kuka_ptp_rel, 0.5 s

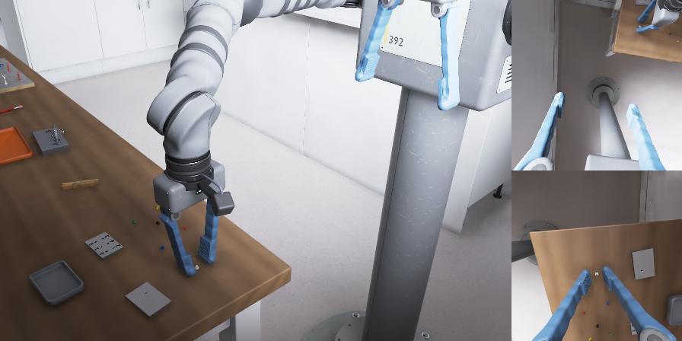R joints 93 -3 -118 47 -92 86 -75, 646 19 22, 0 0 -100, 99 11 0, 24. L joints 114 46 -85 122 -107 124 -144, 380 168 293, 0 0 -100, 0 -100 0, 124. Camera 931 535 519, -53 -68 -50, -79 62 0

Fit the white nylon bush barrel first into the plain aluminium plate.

R: PTP_REL {A1 -1.22, A2 -0.70, A3 -0.14, A4 -1.53, A5 -0.06, A6 -0.37, A7 1.40}
R: GRIP(4.7)
L: PTP_REL {A1 -0.02, A2 0.01, A3 -0.06, A4 -0.08, A5 -0.03, A6 -0.01, A7 -0.10}
